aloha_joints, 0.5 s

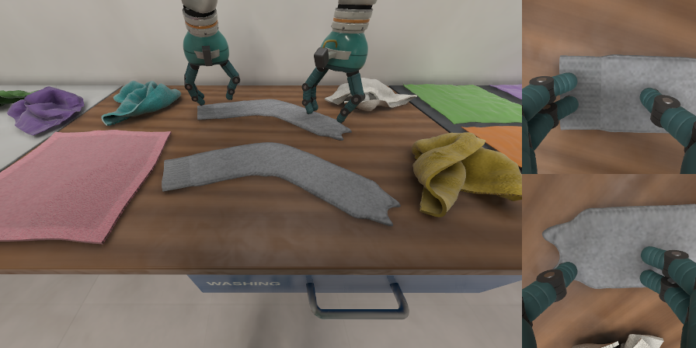R joints 82 32 -72 52 83 -81 -11, 594 -151 838, -1 1 -100, 68 73 0, 56, tips 0 -37 145, 12 36 147, -12 36 147. L joints 83 22 -67 41 -115 71 -40, 670 120 842, 28 7 -96, 22 -98 0, 55, tips 0 36 146, 12 -35 146, -12 -35 146. Torso joints 480. Base. Head 0 45. Camera 189 0 1036, 71 0 -71, 0 -100 0
[1.453, 0.387, -1.172, 0.714, -2.008, 1.243, -0.697, 0.43, 0.000, 0.036, 0.146, 0.012, -0.035, 0.146, -0.012, -0.035, 0.146, 1.437, 0.563, -1.253, 0.911, 1.456, -1.414, -0.190, 0.44, 0.000, -0.037, 0.145, 0.012, 0.036, 0.147, -0.012, 0.036, 0.147, 0.480, 0.000, 0.000, 0.000, 0.001, 0.785]

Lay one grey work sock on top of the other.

[1.448, 0.378, -1.175, 0.701, -2.012, 1.231, -0.697, 0.44, 0.000, 0.037, 0.146, 0.012, -0.036, 0.147, -0.012, -0.036, 0.147, 1.429, 0.556, -1.253, 0.903, 1.451, -1.404, -0.192, 0.44, 0.000, -0.036, 0.146, 0.012, 0.036, 0.147, -0.012, 0.036, 0.147, 0.479, 0.000, 0.000, 0.000, 0.001, 0.785]
